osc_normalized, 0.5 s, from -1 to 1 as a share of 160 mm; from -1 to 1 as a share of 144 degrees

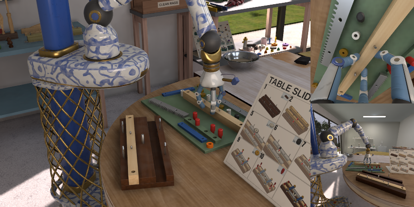R 524 22 805, 4 6 -100, -57 -82 -7, 45, tips 0 -15 148, 30 24 147, -30 24 147. Base. Camera 937 -1207 1426, -43 80 -42, 89 45 -4

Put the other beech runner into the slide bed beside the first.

[0.001, -0.024, 0.272, 0.000, 0.000, 0.000, 0.58, 0.000, 0.000, 0.000, 0.000, 0.000, 0.000, 0.000, 0.000, 0.000, 0.000, 0.000, 0.000]
